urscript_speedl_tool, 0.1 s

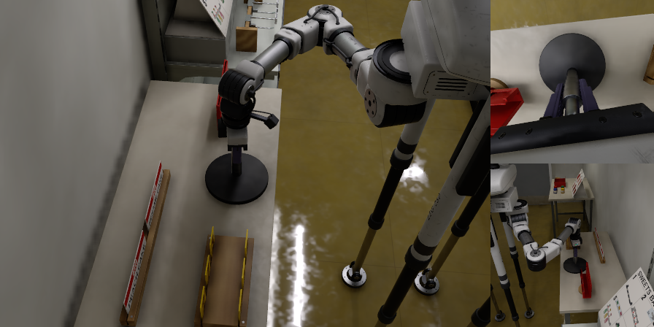R -14 981 849, 0 100 0, 5 0 -100, 26. Base. Camera 1845, 1 77 64, 100 -1 0

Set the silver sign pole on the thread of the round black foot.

speedl(in_tool([0.001, 0.004, -0.009, 0.00, 0.00, 2.04]), a=5)
rq_move(215)
set_base([0.000, 0.000, 0.00])
